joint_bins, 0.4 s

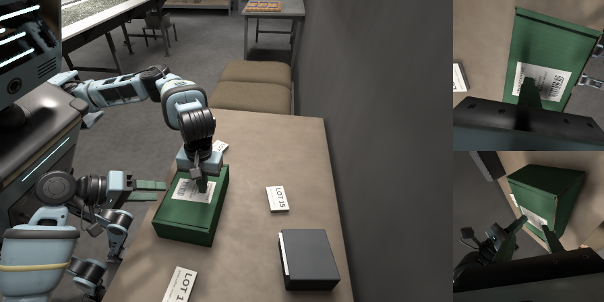R joints 100 30 -55 134 -142 85 160, 511 -30 150, 72 48 -50, -58 1 -81, 54. L joints 138 12 -93 67 104 -90 -35, 610 37 104, 0 -9 -100, -100 1 0, 0. Torso joints 275. Base. Camera 771 -350 625, -16 72 -68, 98 20 -3

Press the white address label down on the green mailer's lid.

136 152 153 130 173 127 119 153 126 136 127 151 126 134 142 0 127 128 128 128
